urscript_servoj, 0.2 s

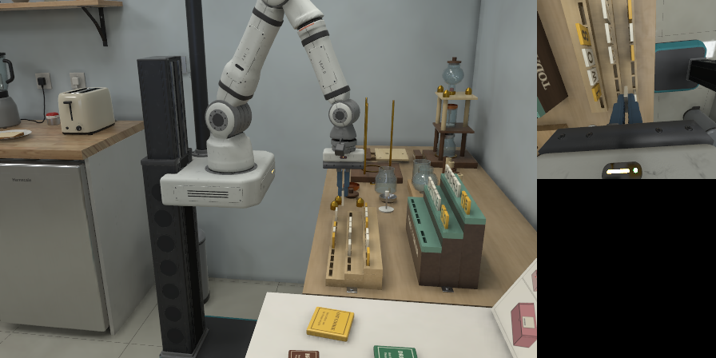R joints 17 22 134 0 23 -107, 413 -108 120, 1 0 -100, -100 0 -1, 5. Torso joints 541. Base. Camera 445 -1396 577, -18 93 -31, 98 18 -3
servoj([0.2972, 0.3847, 2.3457, -0.0024, 0.4049, -1.8697])
rq_move(243)
set_torso([0.541])
set_base([0.000, 0.000, 0.0000])

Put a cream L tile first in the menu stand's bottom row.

servoj([0.2641, 0.4001, 2.2037, -0.0007, 0.5333, -1.8380])
rq_move(255)
